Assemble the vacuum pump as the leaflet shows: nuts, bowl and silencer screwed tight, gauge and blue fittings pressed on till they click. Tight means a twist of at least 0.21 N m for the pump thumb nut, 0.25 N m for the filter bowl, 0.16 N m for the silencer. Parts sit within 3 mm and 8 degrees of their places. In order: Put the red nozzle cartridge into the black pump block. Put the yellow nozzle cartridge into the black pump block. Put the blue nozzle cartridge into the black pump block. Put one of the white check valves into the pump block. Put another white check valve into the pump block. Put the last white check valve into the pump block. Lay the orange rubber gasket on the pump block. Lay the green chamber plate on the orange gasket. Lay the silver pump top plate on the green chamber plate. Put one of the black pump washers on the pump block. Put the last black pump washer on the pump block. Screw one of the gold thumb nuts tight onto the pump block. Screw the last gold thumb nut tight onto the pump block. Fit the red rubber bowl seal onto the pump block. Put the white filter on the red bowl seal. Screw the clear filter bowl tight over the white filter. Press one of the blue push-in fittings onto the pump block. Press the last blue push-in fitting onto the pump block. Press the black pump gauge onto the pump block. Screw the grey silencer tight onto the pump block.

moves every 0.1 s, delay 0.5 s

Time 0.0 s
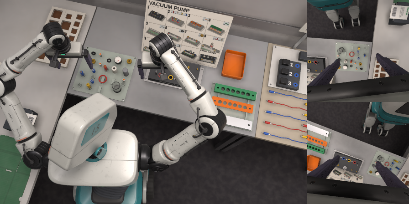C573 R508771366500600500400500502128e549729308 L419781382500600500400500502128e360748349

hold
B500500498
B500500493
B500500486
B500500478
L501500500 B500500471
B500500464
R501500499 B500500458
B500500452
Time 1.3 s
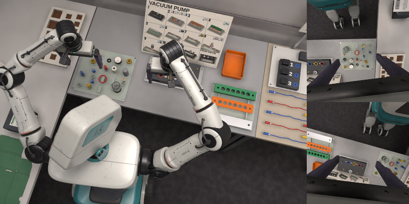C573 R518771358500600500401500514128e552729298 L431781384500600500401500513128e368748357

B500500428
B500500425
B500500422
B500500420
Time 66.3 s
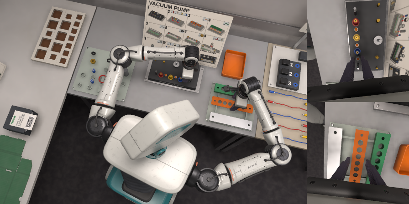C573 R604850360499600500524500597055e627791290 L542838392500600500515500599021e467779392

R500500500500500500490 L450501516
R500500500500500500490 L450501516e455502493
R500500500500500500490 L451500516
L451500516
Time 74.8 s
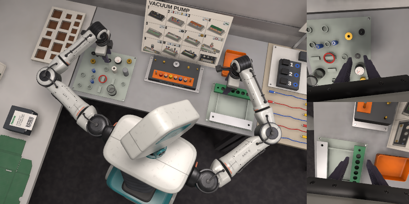C573 R596839380499600500524500597062e616783309 L441846424500600500514500599040e389788371

hold
hold
R500507501
R500515501
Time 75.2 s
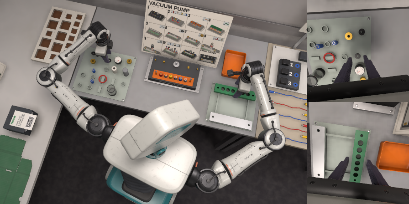C573 R608845377499600500524501597062e620785304 L441846424500600500514500599040e389788371

R500518500
R500515500
R500508500
hold
hold
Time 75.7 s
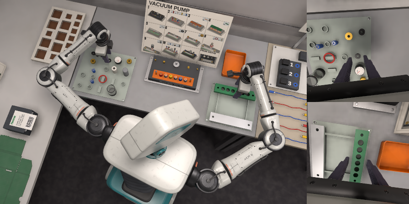C573 R608846377500600500524500597062e621786303 L441846424500600500514500599040e389788371

R500500500500500500460
R500500500500500500460
R500500500500500500460
R500500500500500500460
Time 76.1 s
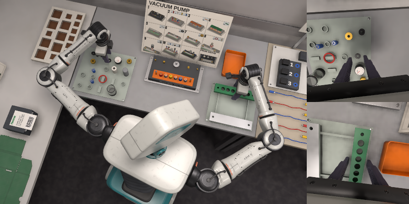C573 R608853377500600500524501597062e621789303 L441846424500600500514500599040e389788371

R500500500500500500490
R500500500500500500490
R500500500500500500490
hold
hold
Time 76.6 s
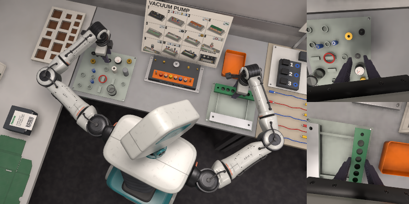C573 R608853377500600500524500597046e621789303 L441846424500600500514500599040e389788371

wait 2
R499486500
R497472500
R490461503
R480458505e492479510
R468464507e488479515
R459474509
R453485510
R451491512
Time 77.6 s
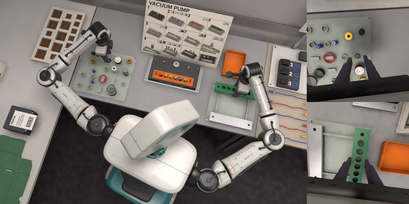C573 R607847377500600500524500597046e621787304 L441846425500600500514500599040e389788371

R450494511
R450494511
R450494511e474493522
R450494512e472492521
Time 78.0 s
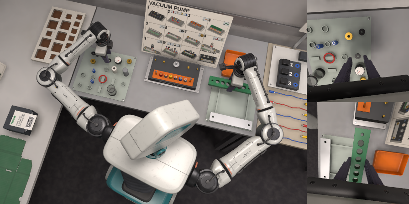C573 R594832380500600500524500597046e616779310 L441846424500600500514500599040e389788371

R450495511e470492520
R449495511
R450495511
R451496511
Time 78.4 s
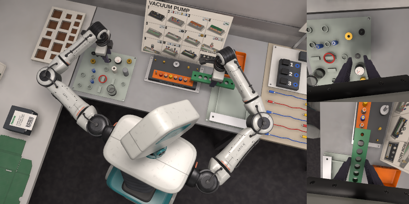C573 R572829385500600499524501597046e606777320 L441846424500600500514500599040e389788371

R454502511
R460508509
R475515506
R490518502
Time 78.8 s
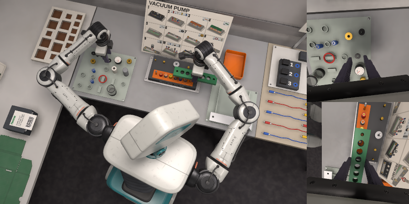C573 R550826390500600499524501597046e592774330 L441846424500600500514500599040e389788371

R498513500
hold
hold
hold
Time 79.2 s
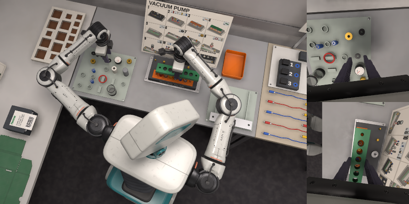C573 R530827394500600499524501597046e575774337 L441846424500600500514500599040e389788371

R500504500
R500508500
R500508500
R500506500
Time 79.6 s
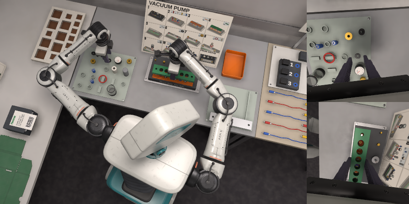C573 R527833395500600500524500597046e574777338 L441846424500600500515500599040e389788371

R500509500
R501512500e502502500
R501514500
R500514500
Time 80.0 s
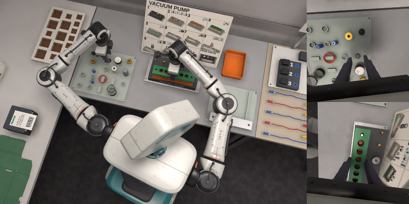C573 R527835395500600500524501597046e575778338 L441846425500600500514500599040e389788371

R500513500
R500511500
R500506500
hold
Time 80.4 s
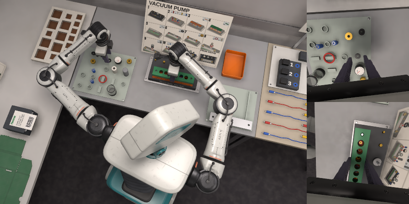C573 R528840395500600500524500597046e575780338 L441846425500600500514500599040e389788371

hold
R500500500500500500510
hold
hold
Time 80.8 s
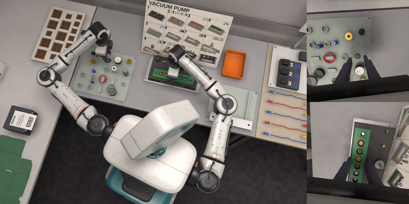C573 R527845395500600499524501597046e576783338 L441846424500600500514500599040e389788371

hold
hold
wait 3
R500487500
R502474499500500500506
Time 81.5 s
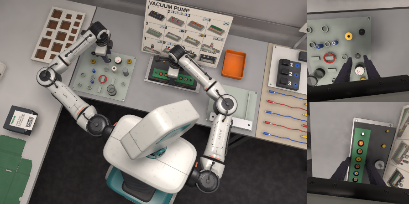C573 R527845395500600500524500597056e576783338 L441846424500600500514500599040e389788371

R509468493
R519470485
R529481477
R537492472e543495479
R539500470
R539503469
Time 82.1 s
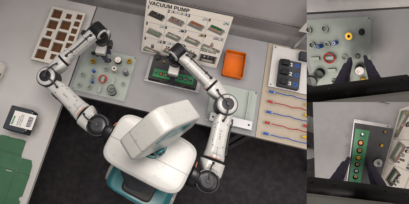C573 R528839395500600500524500597056e576780338 L441846424500600500514500599040e389788371

R539505469
R540506469
R540505469
R539504469
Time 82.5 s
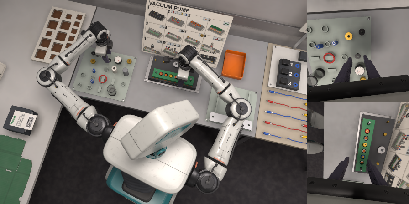C573 R539831386500600500524500597062e590776331 L441846424500600500514500599040e389788371

R539505469e529503462
R539505469
R539504469
R539505469
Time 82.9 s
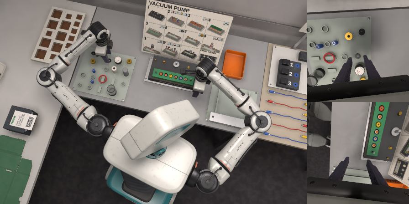C573 R557832372500600501524499597062e608779318 L441846424500600500514500599040e389788371

R539505469
R538506470
R534511473
R529516478
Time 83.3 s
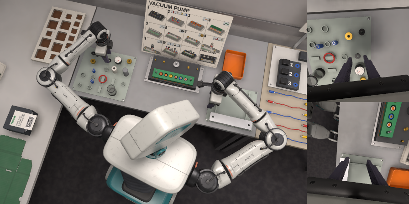C573 R574834359500600500524500597062e621781301 L441846424500600500514500599040e389788371

R518519487
R507520494
R501513499
R500504500500500500500
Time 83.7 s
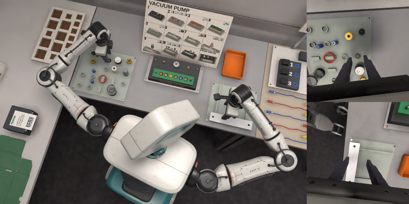C573 R591836345500600500524500597062e629784282 L441846424500600500514500599040e389788371

hold
hold
R500508500
R500516500e499502500
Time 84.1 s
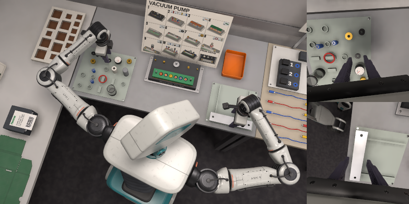C573 R600844339500600500524500597062e631788271 L441846424500600500514500599040e389788371

R499518500e500502499
R500514500
R500508500
hold
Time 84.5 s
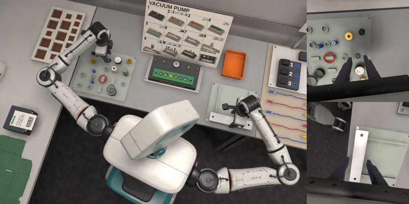C573 R600845338500600500524500597062e631789271 L441846424500600500514500599040e389788371

hold
R500500500500500500460
R500500500500500500460
R500500500500500500460
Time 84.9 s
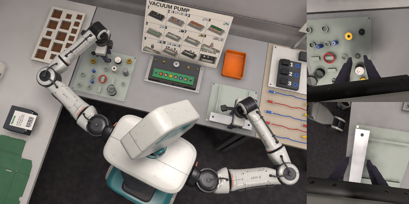C573 R600852338500600500524500597062e631790271 L441846424500600500514500599040e389788371

R500500500500500500460
R500500500500500500490
R500500500500500500490
R500500500500500500490
hold
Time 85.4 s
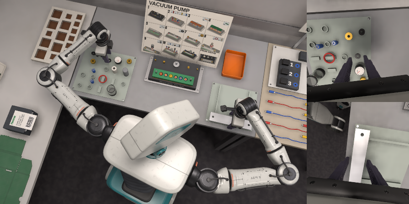C573 R599853339500600500524500597051e631790271 L441846424500600500514500599040e389788371

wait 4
R499486501
R497471503
R488463510
R477463518
R468471525
R461482529
R459489532e483488546
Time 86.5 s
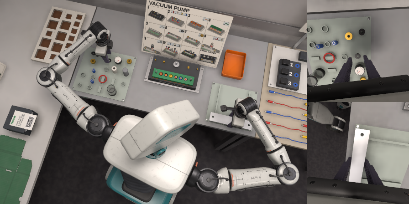C573 R599851339499600500524500597045e631790271 L441846424500600500514500599040e389788371

R458493533
R458494533
R458495533
R458494533
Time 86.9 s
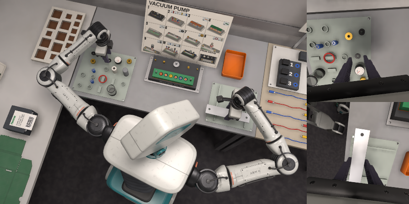C573 R590836346500600499524501597045e629784283 L441846424500600500514500599040e389788371

R458494533
R459494533
R459494533e461491531
R458494533e458490528
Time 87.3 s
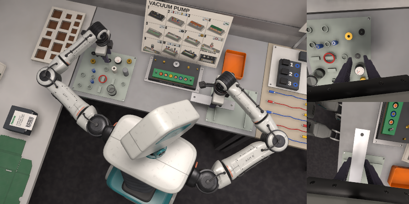C573 R572832360500600499524501597045e619780305 L441846424500600500514500599040e389788371

R458495533
R461498531
R465503528
R475509521
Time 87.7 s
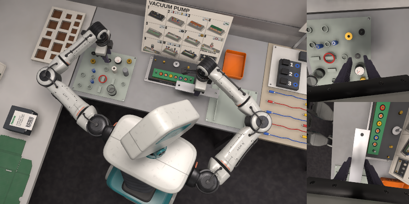C573 R553830375500600499524501597045e604777322 L441846424500600500514500599040e389788371

R486513513
R495509506
hold
hold
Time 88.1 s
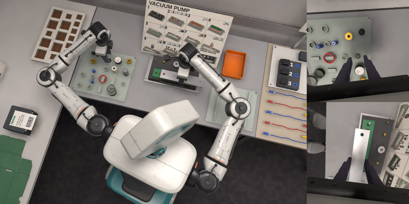C573 R535828389500600499524501597045e584775334 L441846425500600500514500599040e389788371

hold
R500505500
R500509499
R501509499
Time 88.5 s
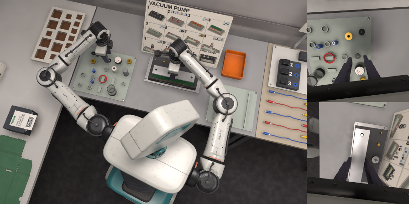C573 R527833395500600499524501597045e574777338 L441846425500600500515500599040e389788371

R501506500
R500507500
R500509500
R500510500
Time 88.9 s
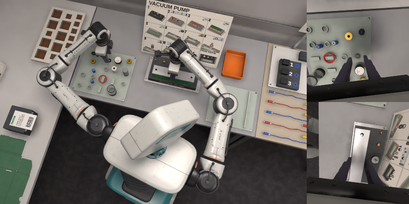C573 R527833395500600500524500597045e575777338 L441846424500600500514500599040e389788371

R500509500
hold
hold
R500501500500500500511
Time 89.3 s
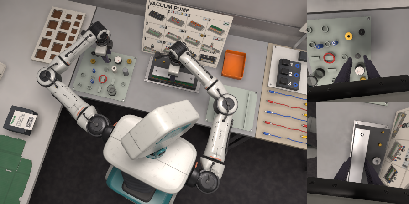C573 R527837395500600500524500597045e575779338 L441846424500600500514500599040e389788371

hold
hold
hold
hold
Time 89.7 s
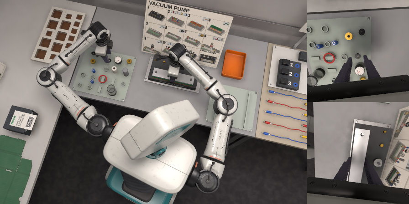C573 R527841395500600500524500597045e576781338 L441846424500600500514500599040e389788371

hold
R502487499e502491498 L500507500
R507474497e505483496 L500514500
R520472492 L500517499
R534478485 L500517500
R543485481 L500513500
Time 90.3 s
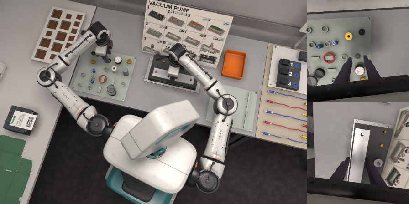C573 R527841395500600500524500597056e576782338 L441846424500600500514500599040e389788371

R546490480 L500509500500500500460
R546493479 L500504500
R546495479e536497474
R547495480
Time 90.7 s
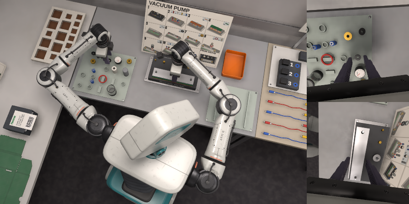C573 R532833393500600500524500597056e579776336 L441851424500600500514500599040e389789371

R547495480 L500500500
R546496479
R546495479e525491468
R546495480e523490466
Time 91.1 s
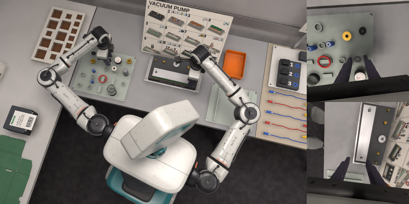C573 R551827385500600501524500597056e597776327 L441855424500600500514500599040e389789371

R547494480e521497467
R547496480
R546496480
R543499481
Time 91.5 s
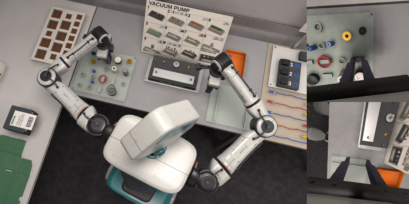C573 R572825375499600500524500597056e612776314 L441855424500600500514500599022e389790371

R539503483
R529508488
R518512492
R508509496
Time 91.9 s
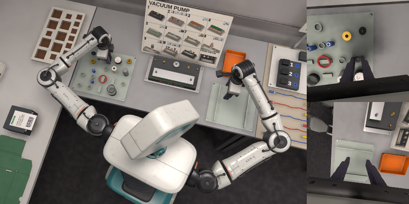C573 R593823366499600500524500597056e621774299 L441855424500600500514500599022e389789371

hold
hold
L500487500
L502473499
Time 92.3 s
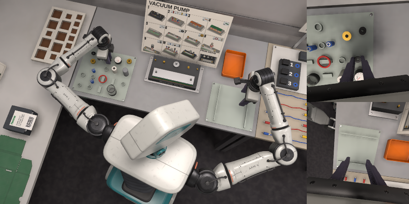C573 R609824359499600500524500597056e626777289 L441855424500600500514500599022e389789371

L508463497e505490504
L515459495e508489508
L525463491e513488512
L535472487
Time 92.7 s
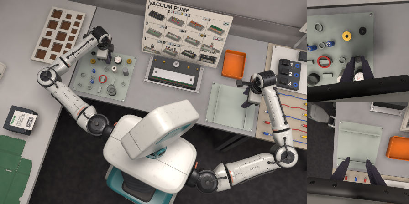C573 R611827358500600500524500597056e627778287 L441855424500600500514500599022e389789371

L541481485
L545489483
L546494483
L546495483
